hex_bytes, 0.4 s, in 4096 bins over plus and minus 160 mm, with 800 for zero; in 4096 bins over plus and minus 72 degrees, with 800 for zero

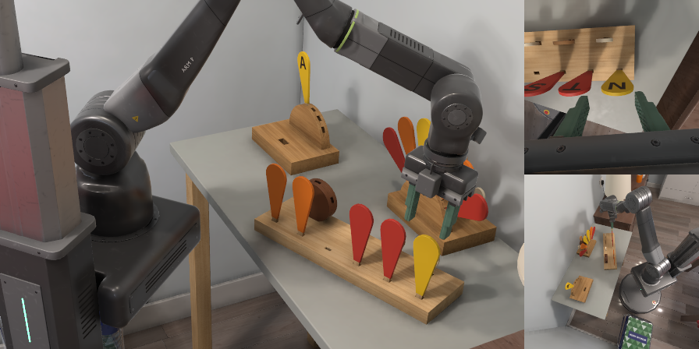R 291 746 1118, -6 100 6, 75 9 -66, 58. Base. Camera 934, 1 51 86, 100 -1 0

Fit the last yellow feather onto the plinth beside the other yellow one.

7CB85782180A80182B785800800800
